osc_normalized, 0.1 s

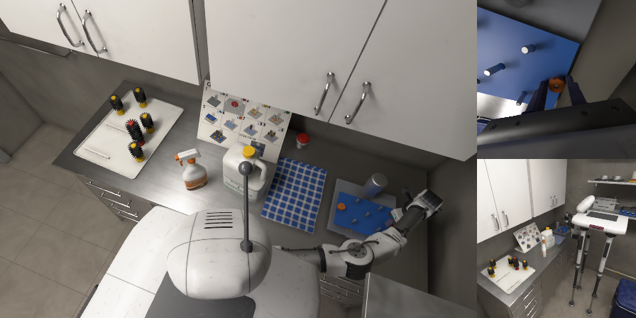R 638 -553 66, -1 1 -100, 51 -86 -1, 38. Base. Camera 68 -58 1124, 51 16 -85, 35 -94 3

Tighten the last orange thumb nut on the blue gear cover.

[-0.001, 0.000, 0.002, 0.002, -0.005, 0.313, 0.31, 0.000, 0.000, 0.000]
